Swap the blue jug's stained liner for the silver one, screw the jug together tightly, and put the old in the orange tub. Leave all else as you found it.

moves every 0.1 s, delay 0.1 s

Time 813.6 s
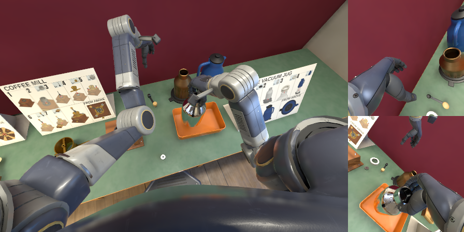C563 R519617328501600504457497590048t515514624i522578626m503577626r487571622l473573609e569625275 L466618387501600503477503403082t515502624i521405625m504405625r488404622l472404606e465599291 E490562

R542507518501508500500e505504482 L549512498500503500500
R539509516501507500500 L549511499501502500500
R533510513500506499500 L549511499501502500500
R525508510500504499500 L547511498500503500500
R517506507500503500500 L544511498
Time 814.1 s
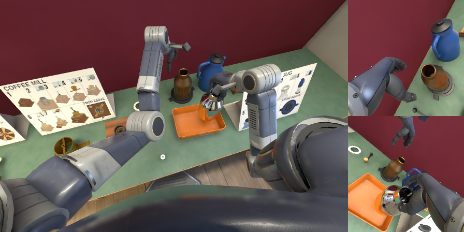C563 R542622339502600503470497595048t515514624i522578626m503577626r487571622l473573609e571627264 L496626387500600503472503404082t515502624i521405625m504405625r488404622l472404606e474597288 E490562

R507503503 L534508498501502499500
L523505498
R499498498501500499500 L512502498
hold
L498499498500500500500
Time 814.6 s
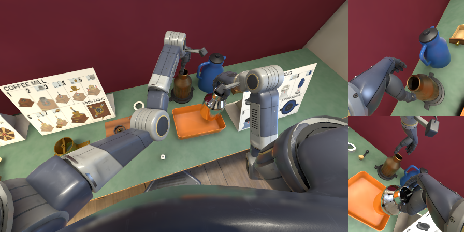C563 R544624340502600504471497596048t515514624i522578626m503577626r487571622l473573609e570628263 L508629387501600504470504405082t515502624i521405625m504405625r488404622l472404606e477595287 E490562

hold
hold
L499499499
hold
hold
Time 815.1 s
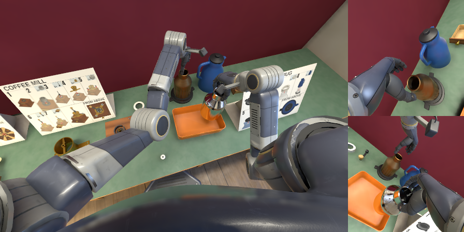C563 R544624340502600504471497596048t515514624i522578626m503577626r487571622l473573609e570628262 L508629387501600503470504405082t515502624i521405625m504405625r488404622l472404606e477595288 E490562

hold
hold
hold
R498498498t501529494i499482497m501489497 L498499498
hold
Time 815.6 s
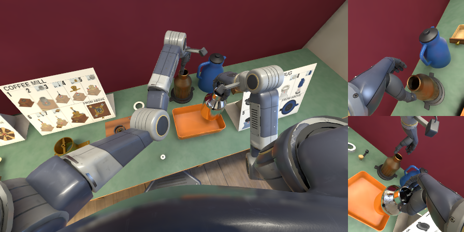C563 R544624340502600504471497596048t515514624i522578626m503577626r487571622l473573609e570628262 L508629387501600503470504405082t515502624i521405625m504405625r488404622l472404606e477595288 E490562

R498498498
hold
hold
R499498499 L499507498t500495500i500505500m500504500r500503500l500503501
L499516498t501494501i500503501m500501500r500505500l500504502
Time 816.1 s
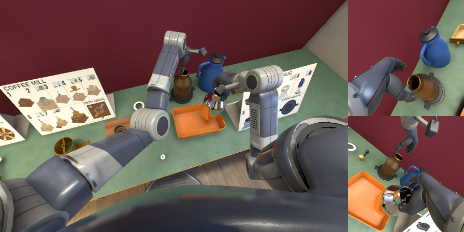C563 R544624340502600504471497596048t514514624i521578626m504577626r487571622l473573609e570628263 L507630387501600503470504405080t515501624i521406625m504406625r488405622l473405607e476595287 E490562

L499521499t501485501i500508501m500504500
L499521499t500496500i500503500m500501500
L499518498t500490500i500507500m500504500
L499514498t500506499i500498499m500501500
L499507498
